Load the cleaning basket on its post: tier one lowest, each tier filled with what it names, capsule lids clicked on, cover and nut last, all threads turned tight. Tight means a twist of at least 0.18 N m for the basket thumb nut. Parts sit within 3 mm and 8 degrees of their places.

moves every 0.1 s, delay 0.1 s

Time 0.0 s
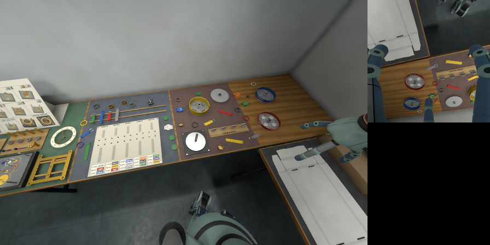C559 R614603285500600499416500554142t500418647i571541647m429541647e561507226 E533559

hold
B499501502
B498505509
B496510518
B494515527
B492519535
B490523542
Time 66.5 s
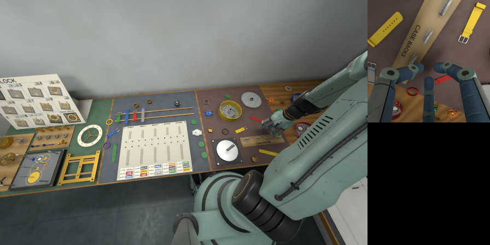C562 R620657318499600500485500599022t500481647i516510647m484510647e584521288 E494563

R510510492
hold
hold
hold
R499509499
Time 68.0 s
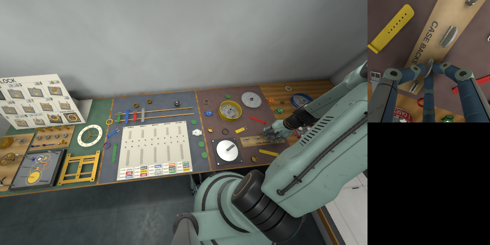C562 R625668314500600500489500599014t500486647i513507647m487508647e592528291 E494563

Rt500502499i498499499m503498499
Rt500506497i492496496m508495495
Rt500511494i487492492m513492491
Rt500513494i485491491m515491491
Rt500512494i489492493m511492493
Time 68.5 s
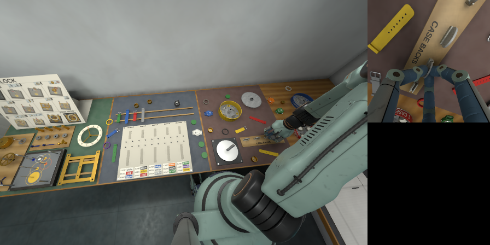C562 R625668314500600500489500599001t500490646i506505644m494504644e592528291 E494563

Rt500512494i488492492
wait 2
R500494500
R500486500
R499477500500501500500
R496471502500502500500
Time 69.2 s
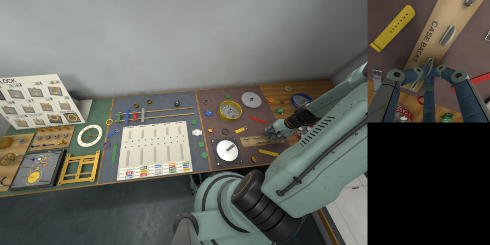C562 R625665314500600500489500599000t500490646i506505644m494504645e591526290 E494563

R489473507500505501500
R481480513500509501500
R470486521499515500500t500512493m510491493
R460489528500520500500
R454491532500524501500
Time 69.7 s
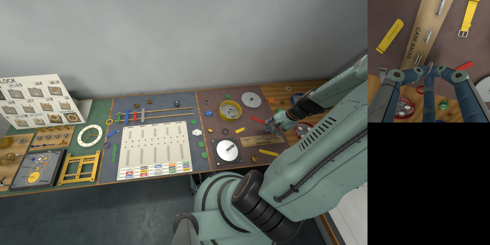C562 R617653319500600500503500600000t500490646i506505644m494504645e580519286 E494563

R453494532500526501500
R452497533501528501500
R452500533501528501500m509491493
R452503533501528501500
R453506533500526501500
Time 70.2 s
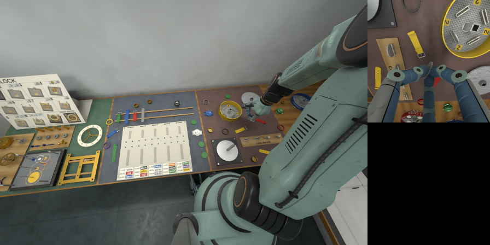C562 R591650336501600500549500587000t500490646i506505644m494504645e568518290 E494563

R456509531500523501500
R461512527501519501500
R472517519501513501500
R484521511501508501500m508491494
R493524506
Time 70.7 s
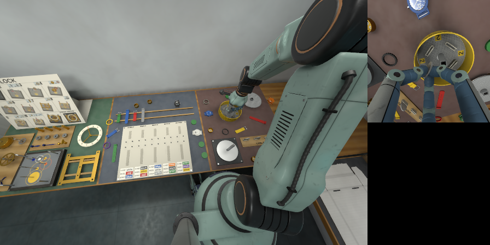C562 R570655351500600499578500562000t500490646i506505644m494504645e559524300 E494563

R498522502
R500514500
hold
Ri489491491
hold
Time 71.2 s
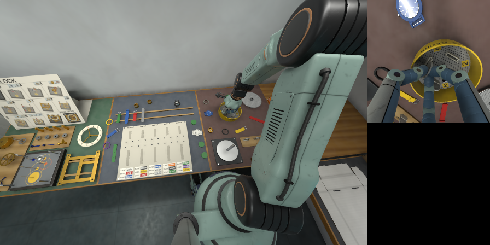C562 R568664353500600500580500560000t500490646i506504644m494504645e559529306 E494563

hold
R500502499
R500503498
R500504499m507491495
R501504500
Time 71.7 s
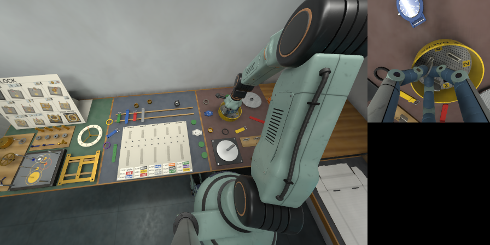C562 R568665352500600500580500560000t500490646i506504644m494504645e559529306 E494563

R500504501
R500504500
R500500500
hold
hold
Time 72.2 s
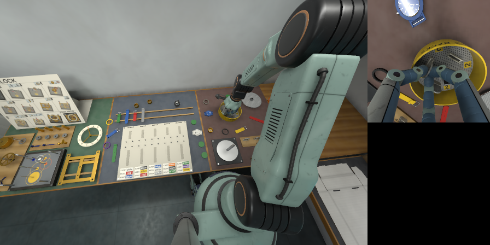C562 R568666352500600500580500560000t500490646i505504644m494504645e560530307 E494563

hold
Ri490490492
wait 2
R500499500
R500498500
hold
